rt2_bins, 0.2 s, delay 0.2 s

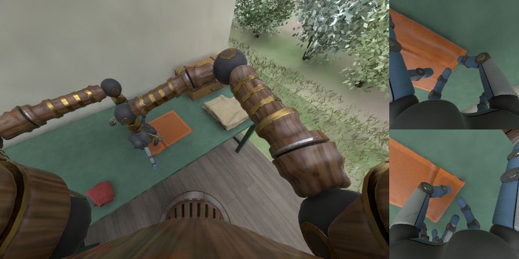R 441 256 883, 2 -5 -100, -39 92 -5, 27, tips 0 -24 179, 143 0 160, 0 23 179, -146 0 158. L 595 372 882, 1 -4 -100, -39 92 -5, 28, tips 0 24 178, 146 0 158, 0 -23 179, -143 0 160. Base. Head 0 56. Camera 108 5 1551, 55 0 -83, 1 -100 0

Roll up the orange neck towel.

0 127 132 119 124 125 126 210 128 128 128 128 128 128 128 128 128 128 128 128 124 135 119 125 126 128 210 128 128 128 128 128 128 128 128 128 128 128 128 128 128 128 128 128
